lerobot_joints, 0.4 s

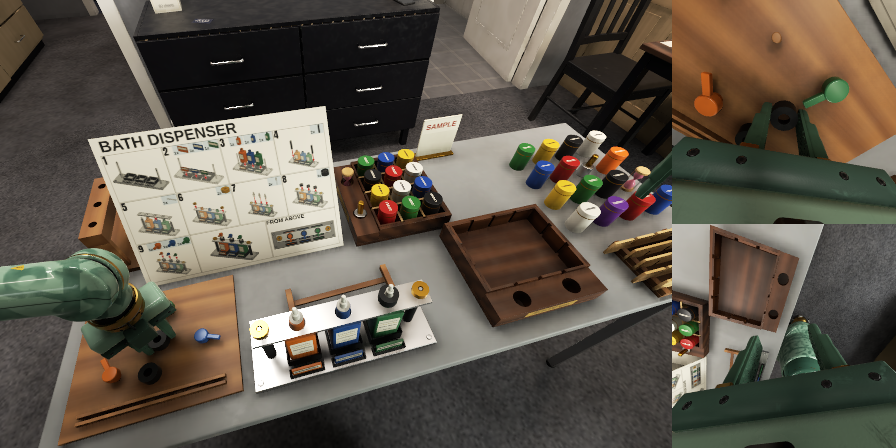R joints 131 78 -114 109 -121 118 -145, 415 -424 310, 1 1 -100, -71 -71 -1, 59. L joints 80 67 -113 119 81 -71 126, 347 320 22, 0 0 -100, 72 -70 0, 31. Torso joints 313. Base. Head 0 51. Camera 152 0 593, 63 0 -78, 0 -100 0
{"right_j1.pos": 131.5, "right_j2.pos": 78.4, "right_j3.pos": -113.7, "right_j4.pos": 109.1, "right_j5.pos": -120.7, "right_j6.pos": 118.0, "right_j7.pos": -144.8, "right_grip.pos": 54, "left_j1.pos": 79.7, "left_j2.pos": 67.2, "left_j3.pos": -112.6, "left_j4.pos": 118.6, "left_j5.pos": 81.4, "left_j6.pos": -70.8, "left_j7.pos": 125.7, "left_grip.pos": 28, "t1.pos": 313.1, "forward.pos": 0.0, "left.pos": 0.0, "turn_left.pos": 0.0, "pan.pos": -0.1, "tilt.pos": 50.9}

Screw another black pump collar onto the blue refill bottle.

{"right_j1.pos": 131.4, "right_j2.pos": 78.4, "right_j3.pos": -113.7, "right_j4.pos": 109.1, "right_j5.pos": -120.7, "right_j6.pos": 118.0, "right_j7.pos": -144.8, "right_grip.pos": 54, "left_j1.pos": 83.6, "left_j2.pos": 67.7, "left_j3.pos": -111.2, "left_j4.pos": 123.6, "left_j5.pos": 86.2, "left_j6.pos": -77.1, "left_j7.pos": 128.6, "left_grip.pos": 18, "t1.pos": 313.2, "forward.pos": 0.0, "left.pos": 0.1, "turn_left.pos": 0.0, "pan.pos": -0.1, "tilt.pos": 51.0}
